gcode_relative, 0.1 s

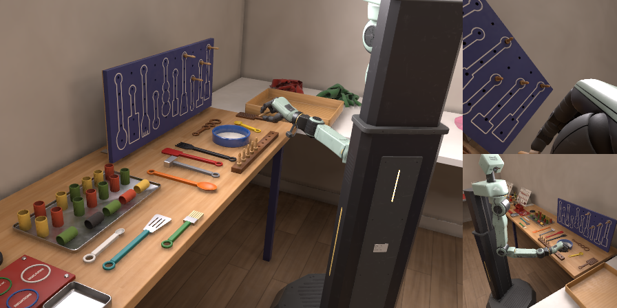R 548 275 98, 71 49 -51, 35 38 86, 3, tips 21 40 149, 21 70 150, 8 54 76, -13 51 68. Base. Camera -1281 648 744, 90 -11 -42, -10 -99 5

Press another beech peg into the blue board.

G91 G1 X-9.1 Y1.7 Z0.2 A-4.2 B-3.4 C4.7 S0.0
